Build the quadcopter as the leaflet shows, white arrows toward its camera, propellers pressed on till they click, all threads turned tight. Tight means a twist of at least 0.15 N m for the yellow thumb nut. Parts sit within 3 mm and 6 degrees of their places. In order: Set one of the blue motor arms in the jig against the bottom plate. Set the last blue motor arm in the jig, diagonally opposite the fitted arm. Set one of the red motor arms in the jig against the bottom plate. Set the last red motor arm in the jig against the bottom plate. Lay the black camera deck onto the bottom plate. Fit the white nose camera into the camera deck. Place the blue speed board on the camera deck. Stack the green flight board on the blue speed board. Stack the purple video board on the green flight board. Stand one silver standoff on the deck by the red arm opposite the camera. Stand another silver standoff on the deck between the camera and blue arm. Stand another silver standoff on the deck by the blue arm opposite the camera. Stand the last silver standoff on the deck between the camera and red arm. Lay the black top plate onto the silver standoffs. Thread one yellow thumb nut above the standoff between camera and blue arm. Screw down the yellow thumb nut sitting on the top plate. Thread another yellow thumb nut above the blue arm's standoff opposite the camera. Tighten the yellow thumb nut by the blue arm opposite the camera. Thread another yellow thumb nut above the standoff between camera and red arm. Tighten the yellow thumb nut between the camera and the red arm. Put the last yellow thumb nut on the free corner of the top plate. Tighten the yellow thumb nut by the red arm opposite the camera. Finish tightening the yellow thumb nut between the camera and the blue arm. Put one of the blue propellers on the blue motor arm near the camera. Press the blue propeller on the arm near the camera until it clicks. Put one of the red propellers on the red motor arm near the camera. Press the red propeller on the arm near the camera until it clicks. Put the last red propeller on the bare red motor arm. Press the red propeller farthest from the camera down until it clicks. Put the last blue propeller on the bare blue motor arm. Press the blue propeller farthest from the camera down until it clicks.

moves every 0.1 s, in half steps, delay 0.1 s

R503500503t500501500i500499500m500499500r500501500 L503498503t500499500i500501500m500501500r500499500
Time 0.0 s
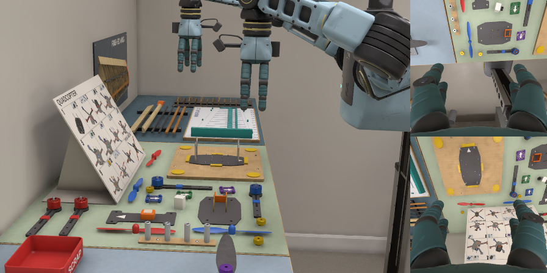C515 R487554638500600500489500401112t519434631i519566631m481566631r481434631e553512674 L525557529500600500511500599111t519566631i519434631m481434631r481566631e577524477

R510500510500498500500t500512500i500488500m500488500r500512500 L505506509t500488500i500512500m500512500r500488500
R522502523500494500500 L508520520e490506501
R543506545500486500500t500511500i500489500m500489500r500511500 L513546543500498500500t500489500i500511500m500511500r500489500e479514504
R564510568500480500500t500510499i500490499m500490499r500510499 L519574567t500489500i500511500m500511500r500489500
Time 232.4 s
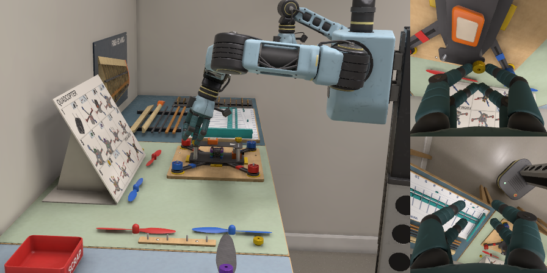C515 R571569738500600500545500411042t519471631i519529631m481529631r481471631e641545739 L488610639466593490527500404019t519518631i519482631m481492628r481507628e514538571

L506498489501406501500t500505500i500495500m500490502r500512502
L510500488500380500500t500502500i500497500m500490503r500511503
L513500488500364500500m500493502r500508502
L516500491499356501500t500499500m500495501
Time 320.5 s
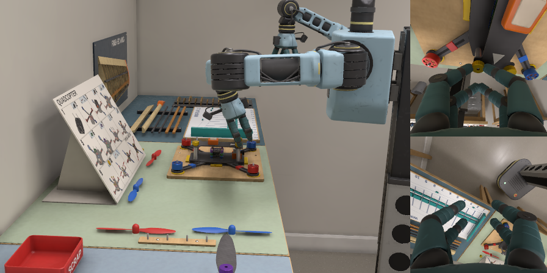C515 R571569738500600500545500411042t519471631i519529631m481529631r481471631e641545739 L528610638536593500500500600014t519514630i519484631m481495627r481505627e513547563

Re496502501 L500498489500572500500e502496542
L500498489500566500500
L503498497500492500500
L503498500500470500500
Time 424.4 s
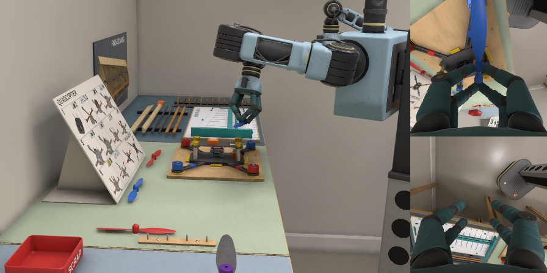C515 R616569758500600500521500402042t519471631i519529631m481529631r481471631e683546742 L530597663481593470584500446009t519512630i519487630m481495628r481505628e519534610

L525576564503530500500
L512582530503516500500
L504568510
L501542501
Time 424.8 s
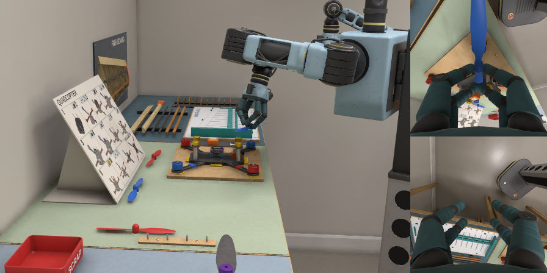C515 R616569758500600500521500402042t519471631i519529631m481529631r481471631e683546742 L534609674476593474574500433009t519512630i519487630m481495628r481505628e522540619

L501522499
hold
hold
hold
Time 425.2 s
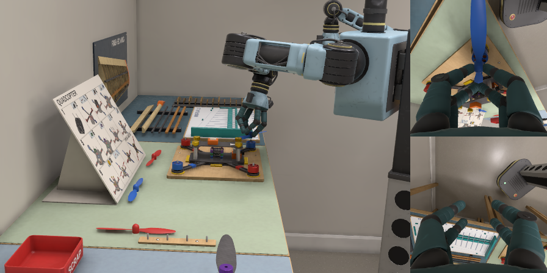C515 R616569758500600500521500402042t519471631i519529631m481529631r481471631e683546742 L535613675476594475573500432009t519512630i519487630m481495628r481505628e522541619

hold
L500498497
hold
L500498494
L500498494
hold
L500498497
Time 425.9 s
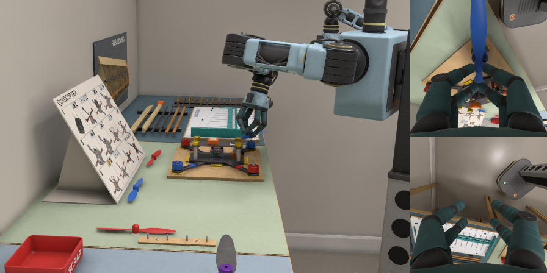C515 R616569758500600500521500402042t519471631i519529631m481529631r481471631e683546742 L534613674476594475573501432009t519512630i519487630m481495628r481505628e522541618

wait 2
L502502496500502500500
L502506493500504500500
hold
L500506494
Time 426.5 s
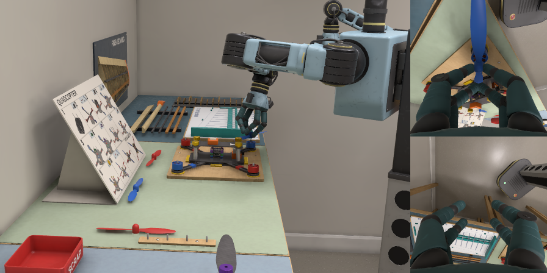C515 R616569758500600500521500402042t519471631i519529631m481529631r481471631e683546742 L535613674476594475573500431009t519512630i519487630m481495628r481505628e522542618

L502510496
L500514497
L500514497
L500512497
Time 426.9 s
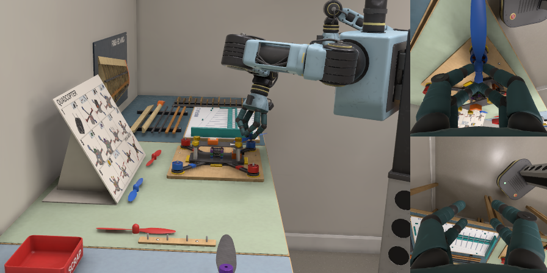C515 R616569758500600500521500402042t519471631i519529631m481529631r481471631e683546742 L534615674476594475572500431009t519512630i519487630m481495628r481505628e522543618

L502508496
hold
hold
Lt500488495i500521490m500515492r500484492
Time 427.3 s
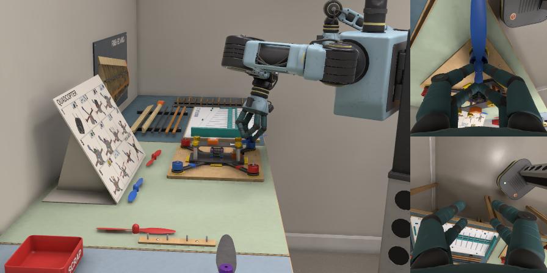C515 R616569758500600500521500402042t519471631i519529631m481529631r481471631e683546742 L535616674476594475572500431010t519513630i519486631m481494628r481506629e522543619

L500500497t500496498i500507497m500505497r500495497
Lt500501500i500499500m500499500r500501500
L500498497t500503500i500497500m500497500r500503500
Lt500504500i500496500m500496500r500504500
hold
Lt500501500m500496500r500504500
Lt500501500m500494501r500506501
Lt500501501m500493502r500507502
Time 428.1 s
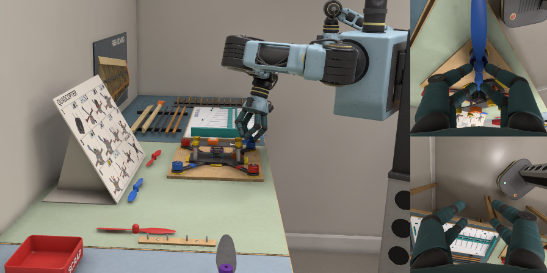C515 R616569758500600500521500402042t519471631i519529631m481529631r481471631e683546742 L534616674476594475572500431018t519517630i519482631m481489629r481512629e522543618

Lm500494502r500506502
L501498499
L500490497m500497501r500503501
L500482497
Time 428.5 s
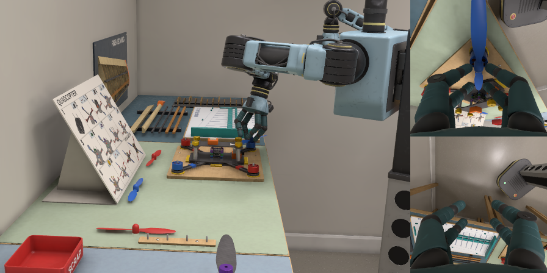C515 R616569758500600500521500402042t519471631i519529631m481529631r481471631e683546742 L535616674476594475572500431020t519518631i519482631m481483630r481517631e522543619

L500476497
L502476496i500499500
L500482497
hold
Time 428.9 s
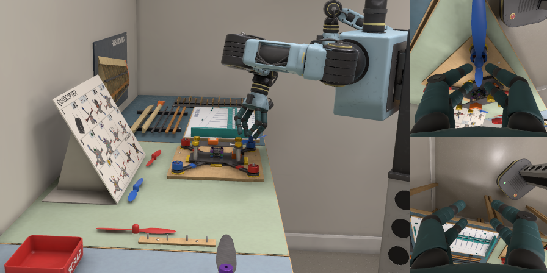C515 R616569758500600500521500402042t519471631i519529631m481529631r481471631e683546742 L535612674476594475572500431020t519518631i519482631m481482631r481518631e522541618

hold
L501498499
hold
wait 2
Lt500495500i500504500m500504500r500495500
